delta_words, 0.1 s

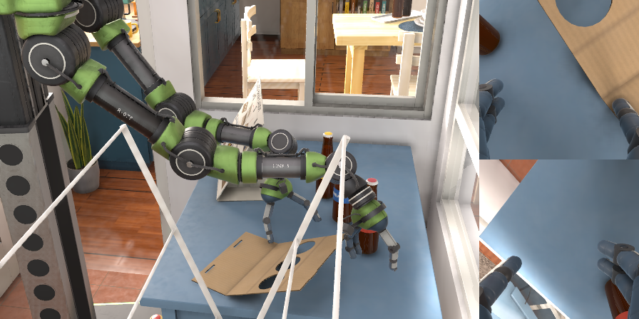R 295 836 1073, 15 98 -9, -67 17 73, 88, tips 0 -53 146, 12 52 146, -12 52 147. L 123 893 1289, 39 80 -46, -91 27 -30, 126, tips 0 72 145, 12 -71 146, -12 -71 146. Camera 1730, -1 46 89, 100 3 0

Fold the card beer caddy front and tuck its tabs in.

R left 3 up 4 away 2 tipaway 1 close 1i500500500m500500500 L down 11 away 1 tipaway 1 tipright 2 close 15t500495503i500500500m500500500
